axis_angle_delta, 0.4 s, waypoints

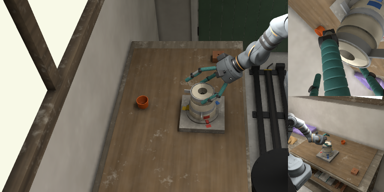R 530 27 198, 78 5 -63, -63 -3 -78, 119. Base. Camera 493 1037 1290, 18 -65 -74, -98 -13 -12

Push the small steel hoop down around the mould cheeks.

position: 0.0 -0.1 -1.7; rotation: 0.05 0.93 -0.38 0.1; gripper: 8.0
base: 0.0 0.1 0.0
